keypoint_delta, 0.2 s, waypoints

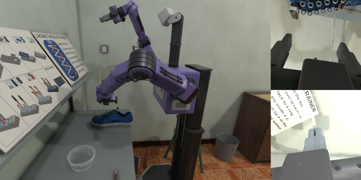R -227 -141 1058, -94 33 4, -32 -93 16, 2. L -172 380 893, -4 62 79, -100 0 -5, 94. Base. Camera 567, 1 31 95, 100 -2 0

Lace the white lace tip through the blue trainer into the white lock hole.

R499502500500497501502505500 L499501500498499499507499499 B500500499
